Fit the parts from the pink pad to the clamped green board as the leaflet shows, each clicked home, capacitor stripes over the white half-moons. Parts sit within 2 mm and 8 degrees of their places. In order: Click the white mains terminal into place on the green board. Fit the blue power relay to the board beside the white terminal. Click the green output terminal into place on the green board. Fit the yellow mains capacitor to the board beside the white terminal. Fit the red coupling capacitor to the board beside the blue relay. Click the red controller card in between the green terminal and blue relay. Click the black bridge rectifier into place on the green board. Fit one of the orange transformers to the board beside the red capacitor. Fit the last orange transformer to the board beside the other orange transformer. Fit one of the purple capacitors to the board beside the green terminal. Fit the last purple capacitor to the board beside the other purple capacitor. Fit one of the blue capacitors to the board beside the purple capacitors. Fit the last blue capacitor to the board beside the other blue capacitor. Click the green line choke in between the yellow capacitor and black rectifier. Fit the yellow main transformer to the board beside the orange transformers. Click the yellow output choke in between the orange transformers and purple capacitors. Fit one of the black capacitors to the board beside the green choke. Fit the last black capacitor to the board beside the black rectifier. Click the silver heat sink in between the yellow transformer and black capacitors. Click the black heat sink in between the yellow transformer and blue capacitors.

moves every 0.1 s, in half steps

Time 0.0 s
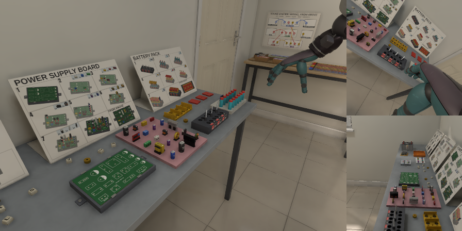C527 R604556431500600500424500566096t515488623i521606624m504606625r487607622l472604602e611420397

R502498498
Rm500498500
Ri498500500m500481499r500489501l500498501
Ri496500500m500456485r500458494l502476507
Ri495500500m502446462r502437467l506446496
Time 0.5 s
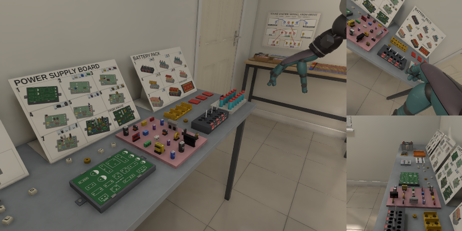C527 R604556431500600500425501566091t515488623i519605624m504582622r487588622l472597606e611420397

Rm502461457r503451448l507440468
Ri498500500m502484471r502479458l505464455
Rl501490466
Rm500499494
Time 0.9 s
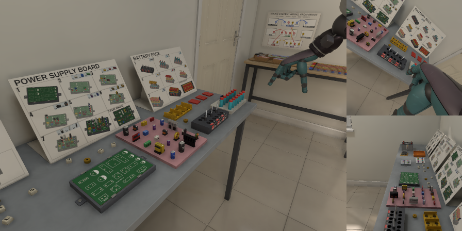C527 R604556431500600500425501566072t515488623i515605624m506544579r490539571l479538566e611420397

Rm500500495r500500498l500502495
Rr500500498l500501497 B504504500
Rr500500498l501500498 B513513500
Rr500500498 B522522500
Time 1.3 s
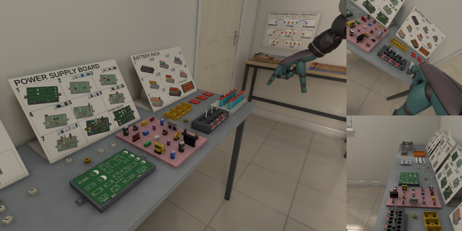C527 R602556431500600500425500566072t515488623i515606624m506544574r490539568l478539560e608420397

B527527500
Rr500501499 B523523500
Rr500501499 B513513500
hold
